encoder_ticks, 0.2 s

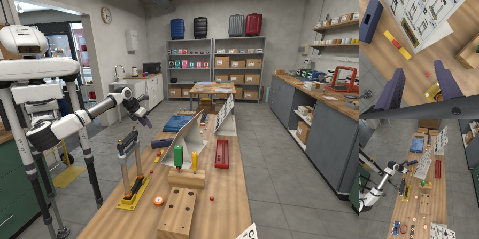R joints 2 94 -72 113 -87 76 7, 482 462 300, -7 49 -87, 97 25 7, 44. Torso joints 683. Base. Camera 1398 120 685, -80 48 -35, 53 85 -3
2074,3114,1224,3336,1057,2911,2130,44,683,0,0,2048

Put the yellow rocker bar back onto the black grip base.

1973,3130,1164,3273,1056,2935,2090,44,683,0,0,2048
